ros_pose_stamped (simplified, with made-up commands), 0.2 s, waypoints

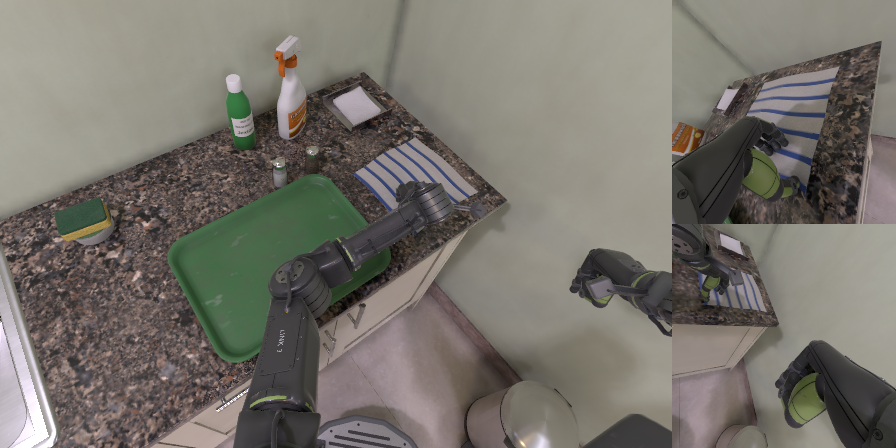R 425 -236 1082, 0 0 -100, 100 0 0, 0, tips 21 44 80, 17 47 124, 6 44 74, -10 40 66, -22 39 60. L 638 33 925, 1 1 -100, -100 -5 -1, 48, tips 15 -16 124, 21 -78 125, 4 -80 125, -13 -78 121, -28 -79 109. Camera 83 191 1694, 54 3 -84, 16 -98 7
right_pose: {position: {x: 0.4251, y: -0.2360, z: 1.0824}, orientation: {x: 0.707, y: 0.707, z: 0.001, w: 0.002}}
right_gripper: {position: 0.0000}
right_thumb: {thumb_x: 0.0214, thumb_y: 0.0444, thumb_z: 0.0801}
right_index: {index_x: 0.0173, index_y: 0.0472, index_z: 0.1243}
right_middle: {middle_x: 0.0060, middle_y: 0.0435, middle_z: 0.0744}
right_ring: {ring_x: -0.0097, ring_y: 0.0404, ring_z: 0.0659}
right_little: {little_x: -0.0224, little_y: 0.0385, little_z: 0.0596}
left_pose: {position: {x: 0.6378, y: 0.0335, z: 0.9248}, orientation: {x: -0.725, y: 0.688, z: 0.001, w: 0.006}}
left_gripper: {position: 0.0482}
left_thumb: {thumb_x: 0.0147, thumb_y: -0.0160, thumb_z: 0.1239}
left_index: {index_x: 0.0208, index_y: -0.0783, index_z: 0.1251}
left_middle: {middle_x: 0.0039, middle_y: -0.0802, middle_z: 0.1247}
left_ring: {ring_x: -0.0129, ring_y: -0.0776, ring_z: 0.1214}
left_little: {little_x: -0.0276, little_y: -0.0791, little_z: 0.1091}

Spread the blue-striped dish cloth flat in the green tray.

right_pose: {position: {x: 0.4253, y: -0.2360, z: 1.0825}, orientation: {x: 0.707, y: 0.707, z: 0.000, w: 0.003}}
right_thumb: {thumb_x: 0.0214, thumb_y: 0.0446, thumb_z: 0.0802}
right_index: {index_x: 0.0166, index_y: 0.0487, index_z: 0.1252}
right_middle: {middle_x: 0.0059, middle_y: 0.0433, middle_z: 0.0748}
right_ring: {ring_x: -0.0099, ring_y: 0.0399, ring_z: 0.0665}
right_little: {little_x: -0.0224, little_y: 0.0386, little_z: 0.0602}
left_pose: {position: {x: 0.6379, y: 0.0341, z: 0.9216}, orientation: {x: -0.726, y: 0.688, z: 0.000, w: 0.009}}
left_gripper: {position: 0.0110}
left_thumb: {thumb_x: 0.0172, thumb_y: -0.0441, thumb_z: 0.1178}
left_index: {index_x: 0.0208, index_y: -0.0637, index_z: 0.1231}
left_middle: {middle_x: 0.0038, middle_y: -0.0706, middle_z: 0.1238}
left_ring: {ring_x: -0.0128, ring_y: -0.0738, ring_z: 0.1214}
left_little: {little_x: -0.0276, little_y: -0.0758, little_z: 0.1091}
